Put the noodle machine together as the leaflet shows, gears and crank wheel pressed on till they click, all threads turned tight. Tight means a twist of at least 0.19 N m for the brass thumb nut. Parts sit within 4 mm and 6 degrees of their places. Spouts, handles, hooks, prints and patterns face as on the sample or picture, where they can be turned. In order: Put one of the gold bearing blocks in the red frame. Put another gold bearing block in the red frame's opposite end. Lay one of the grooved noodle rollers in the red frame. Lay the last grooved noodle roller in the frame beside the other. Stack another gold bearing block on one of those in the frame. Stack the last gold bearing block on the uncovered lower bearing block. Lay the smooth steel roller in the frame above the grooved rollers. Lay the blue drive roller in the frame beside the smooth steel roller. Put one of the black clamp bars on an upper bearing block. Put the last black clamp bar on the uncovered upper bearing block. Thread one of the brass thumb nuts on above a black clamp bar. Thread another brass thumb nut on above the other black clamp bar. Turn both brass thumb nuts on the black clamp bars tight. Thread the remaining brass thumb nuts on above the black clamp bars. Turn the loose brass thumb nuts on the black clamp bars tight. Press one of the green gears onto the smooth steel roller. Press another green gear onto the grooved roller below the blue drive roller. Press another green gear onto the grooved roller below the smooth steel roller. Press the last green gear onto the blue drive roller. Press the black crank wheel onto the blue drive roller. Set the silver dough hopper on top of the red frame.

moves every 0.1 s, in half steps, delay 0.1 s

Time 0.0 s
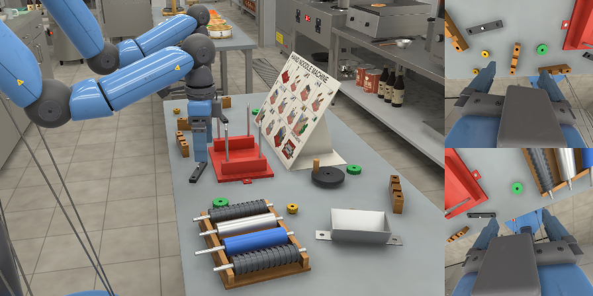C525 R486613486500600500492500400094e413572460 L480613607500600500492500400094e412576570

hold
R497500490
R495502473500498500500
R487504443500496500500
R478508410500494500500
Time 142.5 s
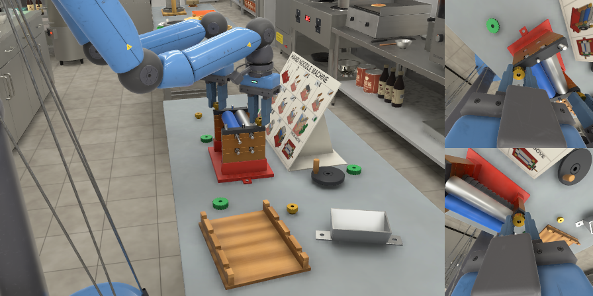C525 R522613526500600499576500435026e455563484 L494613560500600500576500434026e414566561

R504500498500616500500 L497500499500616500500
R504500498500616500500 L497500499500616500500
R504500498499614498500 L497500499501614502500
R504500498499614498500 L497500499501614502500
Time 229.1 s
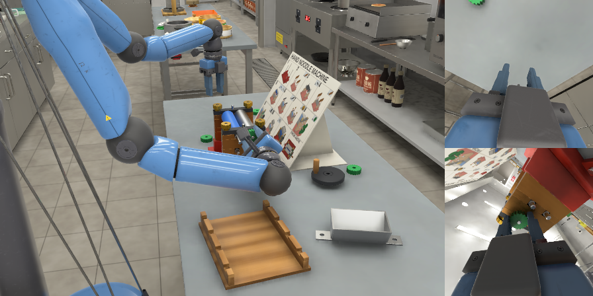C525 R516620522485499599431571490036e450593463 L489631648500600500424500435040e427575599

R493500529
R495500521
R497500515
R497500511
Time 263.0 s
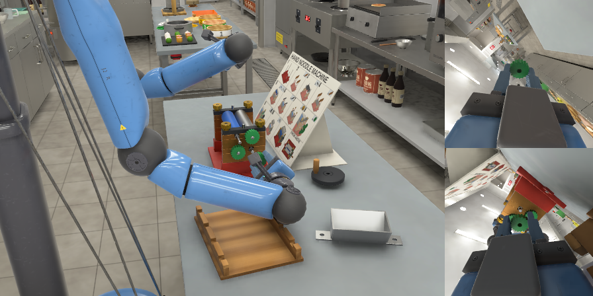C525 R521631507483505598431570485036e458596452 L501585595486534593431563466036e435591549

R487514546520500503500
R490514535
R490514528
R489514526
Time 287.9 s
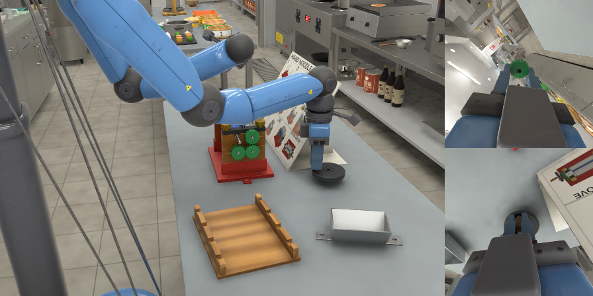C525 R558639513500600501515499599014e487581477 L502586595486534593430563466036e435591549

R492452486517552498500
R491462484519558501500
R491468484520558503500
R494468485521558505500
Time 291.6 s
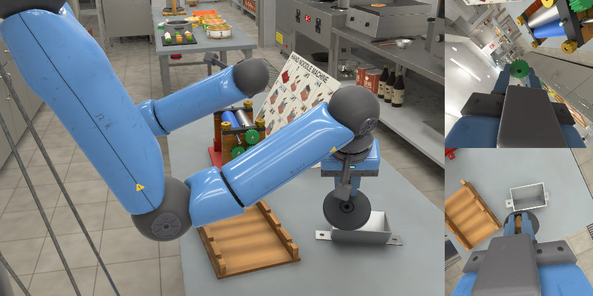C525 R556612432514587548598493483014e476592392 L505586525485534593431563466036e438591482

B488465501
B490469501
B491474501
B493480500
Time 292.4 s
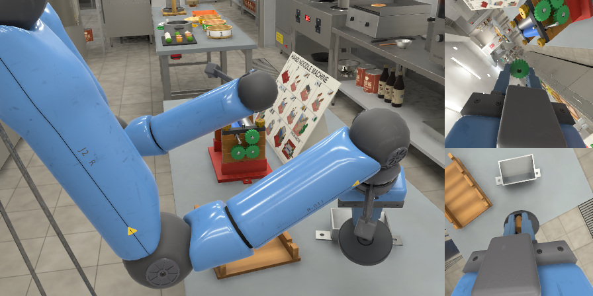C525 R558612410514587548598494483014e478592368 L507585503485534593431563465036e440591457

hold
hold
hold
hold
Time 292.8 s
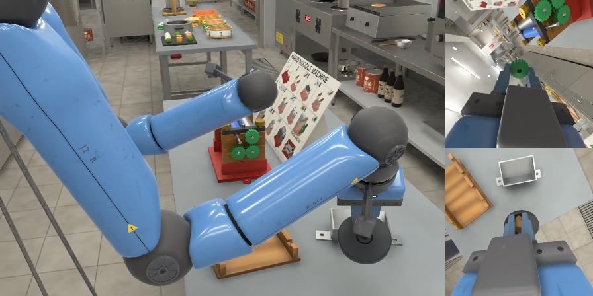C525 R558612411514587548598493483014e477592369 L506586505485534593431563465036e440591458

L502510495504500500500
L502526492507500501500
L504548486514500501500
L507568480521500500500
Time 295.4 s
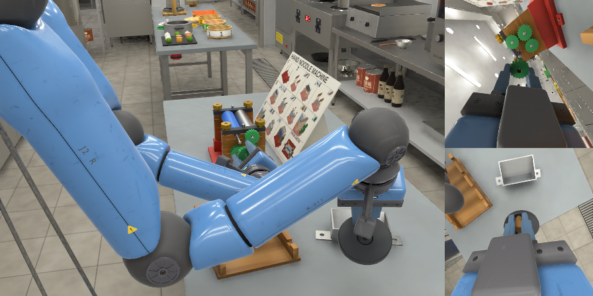C525 R558612411514587548598494483014e478592368 L510618495484500599431571489036e447587452

L493500529
L487500543
L488498552502498499500
L489500547
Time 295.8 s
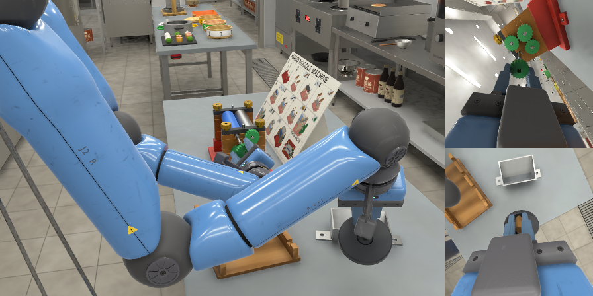C525 R558612411514587548598494483014e478592368 L508619501484500599431571488036e445588455

L492498536
L494498526
L496500518
L497500515
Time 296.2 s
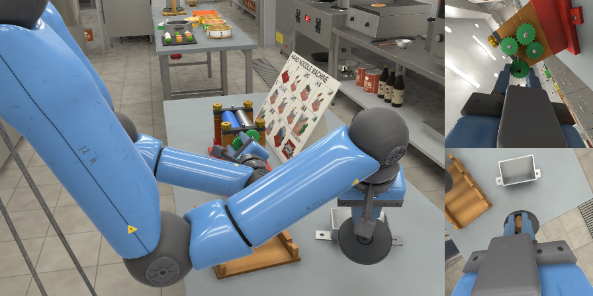C525 R558612411514587548598494483014e477592368 L507618510483500599431571488036e442590458

L495500516
L495500528
L493500538
L492500548
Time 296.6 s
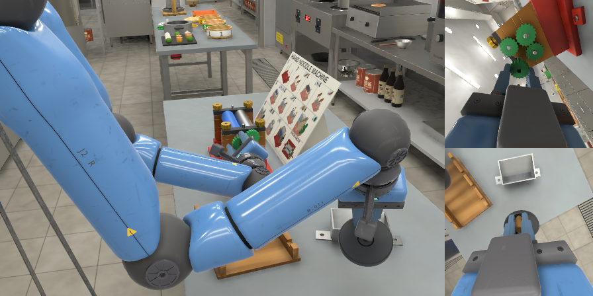C525 R558612410514587548598494483014e477592368 L506618511484500599431571489036e441590459

L492500543
L493498529
L494498519
L496498509501500502500
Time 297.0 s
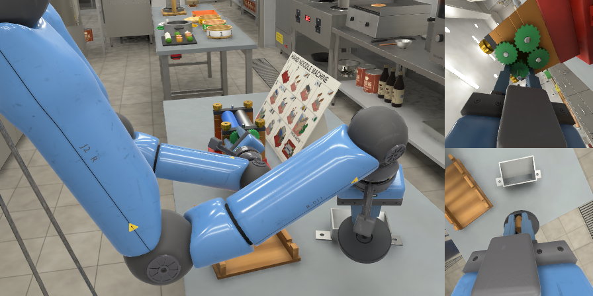C525 R558612412514587547598493483014e478592369 L505619520483500599431571488036e440591462

hold
hold
hold
L495500512
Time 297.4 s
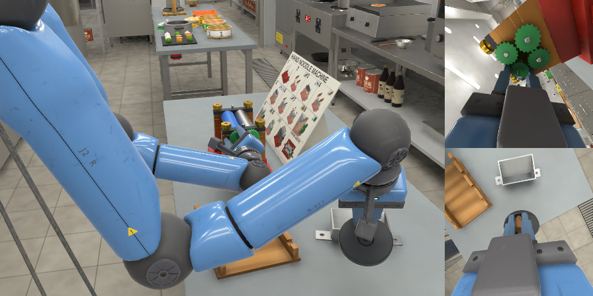C525 R558612410514587548598494483014e477592368 L505618520484499599430571489036e440591462

L496500518
L493500524
L492500532
L492500536
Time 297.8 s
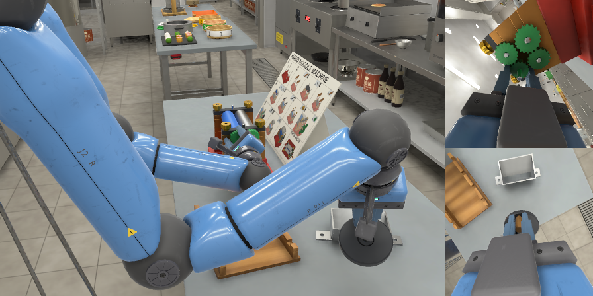C525 R558612410514587548598494483014e477592368 L505618520484499599430571489036e439591462

L492500539
L491500537
hold
L491500530
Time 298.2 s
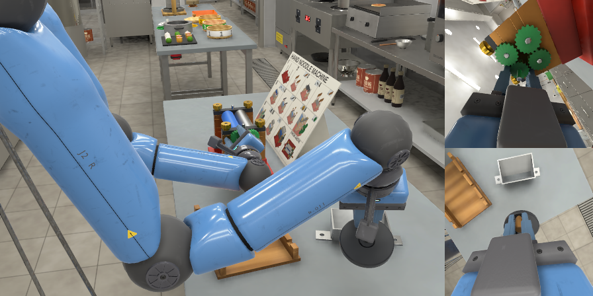C525 R558612409514586548598494483014e477592368 L505618521485500599430570489036e439591462

L492500523
L494500517
L493500513
hold
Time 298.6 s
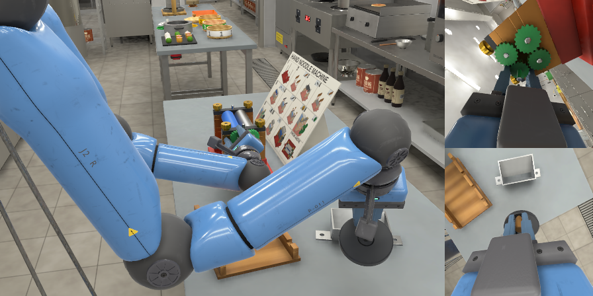C525 R558612410514587548598494483014e478592368 L505618521485500599430571489036e439591462

hold
hold
L495500507
L496500502
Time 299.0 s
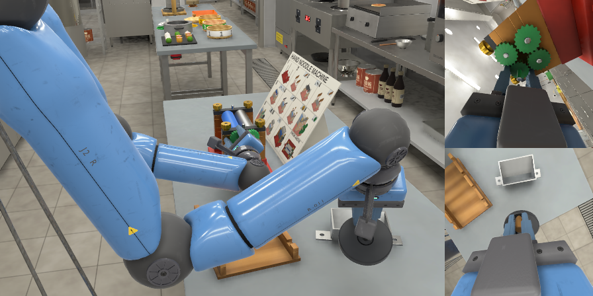C525 R558612411514587548598494483014e478592369 L505619521485500599430571490036e439591462

L498500496
L499500494
L498500492
L500500491
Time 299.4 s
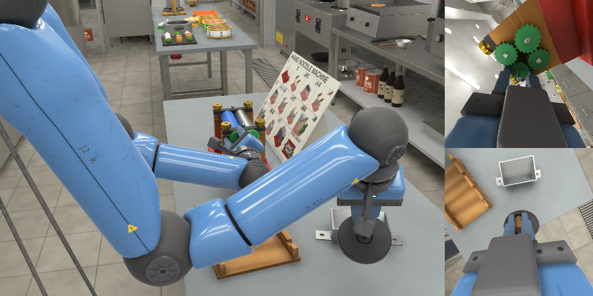C525 R558612411514587548598493483014e478592369 L505619521484499599430571489036e439591462

hold
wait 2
L500500491500498500510
L500500491500500500507
hold
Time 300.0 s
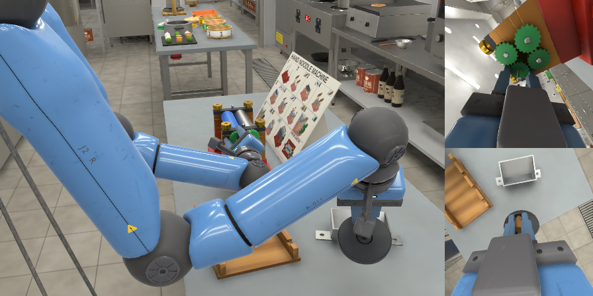C525 R558612411514587548598493483014e477592368 L505619520484499599430571489036e440591462

hold
hold
hold
hold
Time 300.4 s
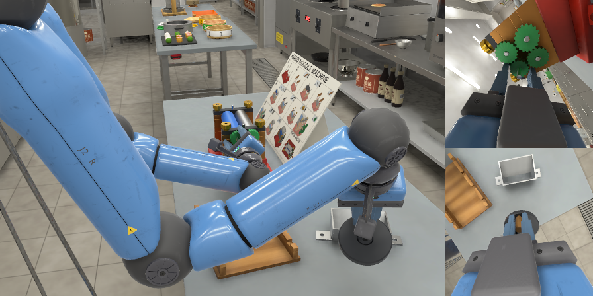C525 R558612410514587548598494483014e477592368 L505619519484499599430571489043e440591461

hold
hold
L502498483
L505498463
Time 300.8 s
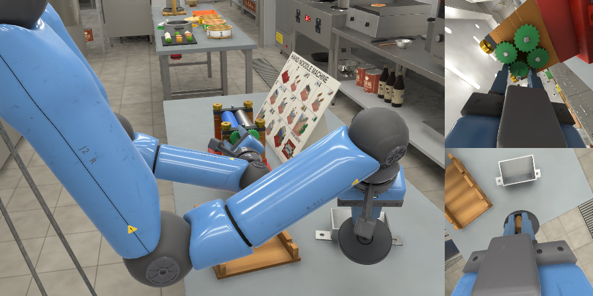C525 R558612411514587548598494483014e478592368 L505619519484499599430571489043e440591461

L503496439
L493490424
L455476438
L422464465
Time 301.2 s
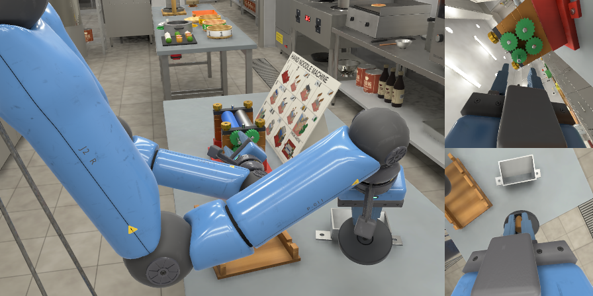C525 R558612411514587548598494483014e478592368 L504617505484499599430571489043e440591457

L427466483
L452478492
L476490497500498500500
hold
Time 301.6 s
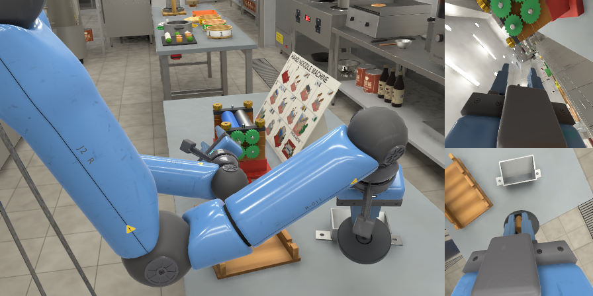C525 R557611411514587548598493483014e478592368 L491611501484500599430571489043e424596457

hold
hold
B500501501
B501502509
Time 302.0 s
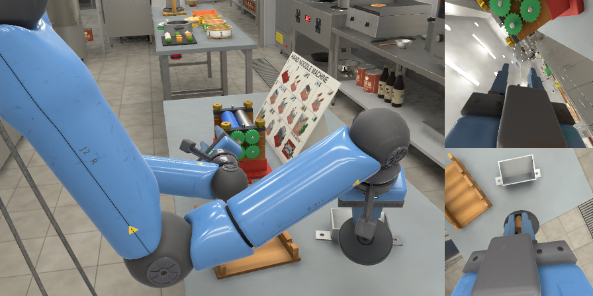C525 R558612411514587548598494483014e478592368 L491611501483500599430571488043e423596458

B502504523
B502506538
B503509551
B504510561
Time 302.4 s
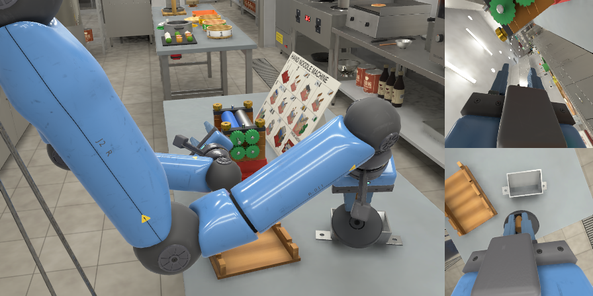C525 R557612425510587549599494491014e480592375 L482611510475500597432571483043e420596460

B504511567
B503512569
B503511567
B503510561
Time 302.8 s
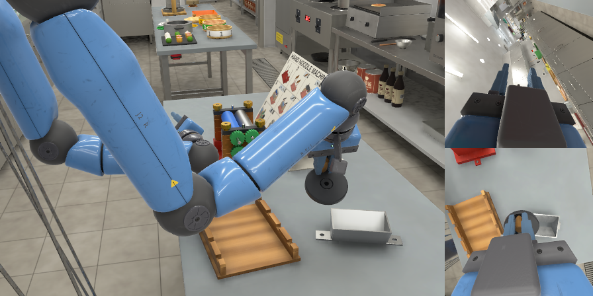C525 R548612462500587550599494512014e483592395 L458611529456500590437571469043e408596467

B503508551
B502506538
B501503523
hold
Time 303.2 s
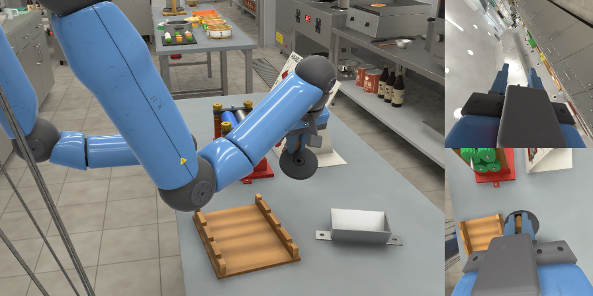C525 R538612485493587549596493526014e483592412 L439611539444500583442571460043e397596471

hold
hold
hold
hold
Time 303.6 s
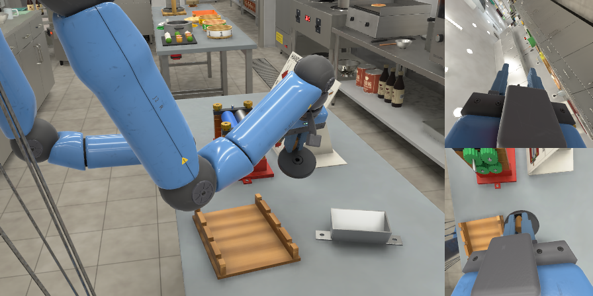C525 R538612485492587549596494526014e483592413 L439611539443500582442571460043e396596471

hold
hold
hold
hold
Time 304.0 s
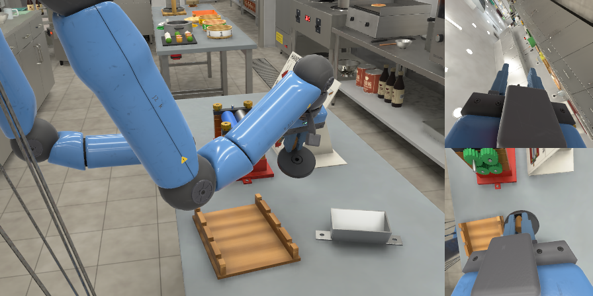C525 R538612486492587549596494526014e483592413 L439611539443500582442571460043e396596471

R496500500503508505500 L492492489504504498500
R490502503504516511500 L481484478509510495500
R481506503509530520500 L469476464513516491500
R473508505512542530500 L461472458517518489500
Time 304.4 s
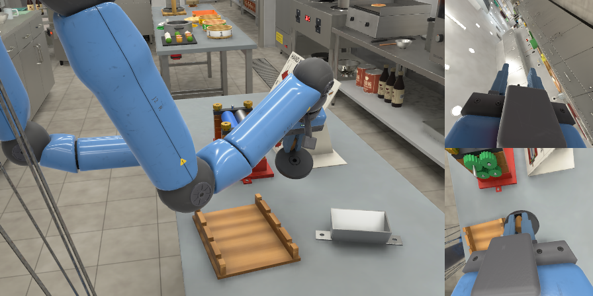C525 R537612486492585552598499518014e482593412 L436609536447498585442574466043e392597469

R469510506513548536500 L462472459518516490500
R467510507513550541500 L471478468514512492500
R468510508514548542500 L483486477509508495500
R471512509513546545500 L491490487505506497500
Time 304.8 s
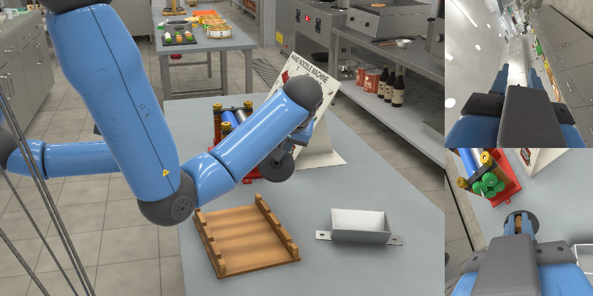C525 R530615487490576564595527483014e475595407 L429604528457492590444581481043e377598465

R471512509513546548500
R470510507513544548500
R467510507514542550500
R467510507513540552500
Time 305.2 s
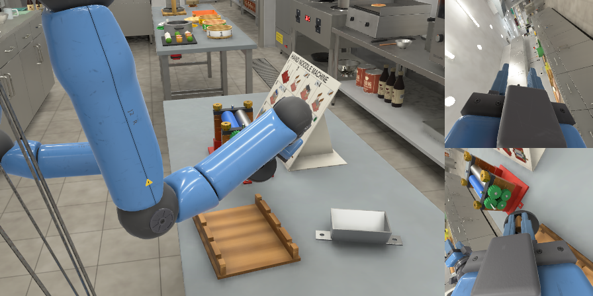C525 R523617489488566575568560458014e468597401 L428603527459491591445582483043e373598465

R470510507511538553500
R470510507512536555500
R469510506510534556500
R469510506511532558500
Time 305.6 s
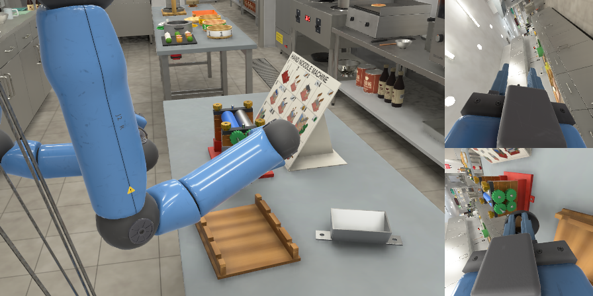C525 R516620491486553584524584451014e461598396 L428603527459491591445582483043e374598465

R469508506511530558500
R469508506509526559500
R469510506510524560500
R469510506511524562500
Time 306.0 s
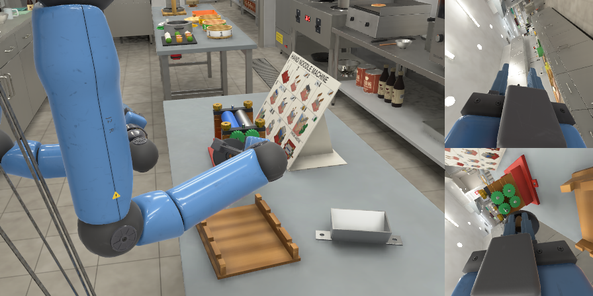C525 R510622493484540590474587458014e455598392 L428603527459491591445582483043e374598465

R469510506511520562500
R469508506510518563500
R469508506510516563500
R469510506510514563500
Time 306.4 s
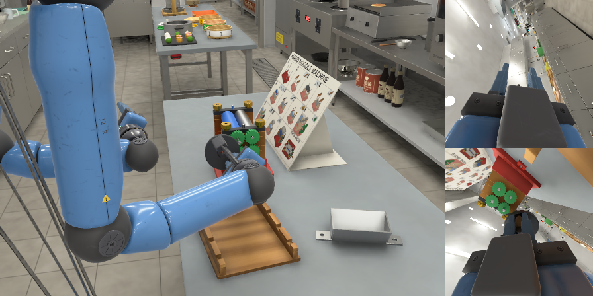C525 R503624494484524596430566471014e451598389 L428603527459491591445582483043e374598465

R469510506510510563500
R472508504509508561500
R475506505508504552500
R478506505506502545500
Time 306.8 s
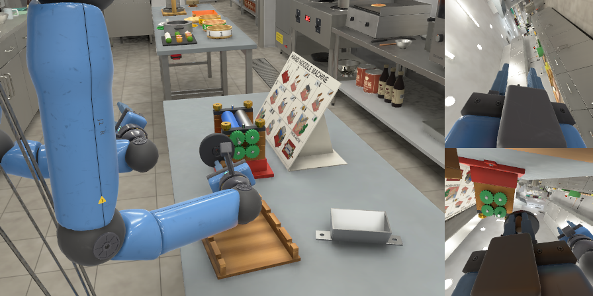C525 R496626495483510598406528481014e449598387 L428603527459491591445582483043e374598465

R482504505504502537500
R487504505505502529500
R491502505504500520500
R493500504501500511500
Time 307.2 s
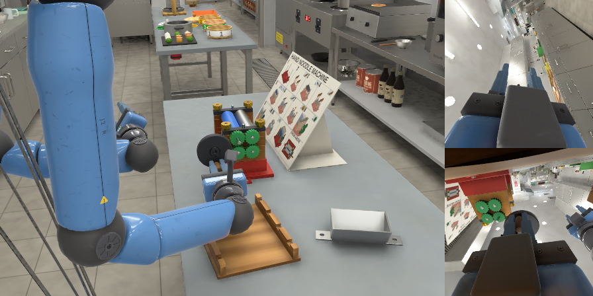C525 R493628496483501599402503483014e450598386 L428603527459491591445582483043e374598465

R496500502500500504500
hold
R500498500
hold
hold
